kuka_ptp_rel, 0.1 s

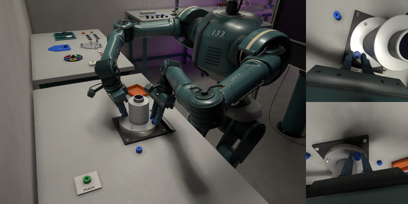R joints 88 18 -100 81 -76 88 -123, 444 -54 56, -28 -1 -96, 7 -100 -1, 25. L joints 80 22 -96 126 -119 93 108, 344 38 57, 28 2 -96, 7 -100 0, 25. Torso joints 402. Base. Camera 676 739 593, -36 -78 -51, -91 40 2

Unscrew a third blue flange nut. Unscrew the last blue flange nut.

R: PTP_REL {A1 -0.24, A2 1.87, A3 0.43, A4 1.54, A5 0.55, A6 -2.04, A7 8.65}
R: GRIP(35.9)
L: PTP_REL {A1 0.79, A2 2.06, A3 -0.85, A4 1.33, A5 -0.49, A6 -3.54, A7 -9.26}
L: GRIP(35.9)
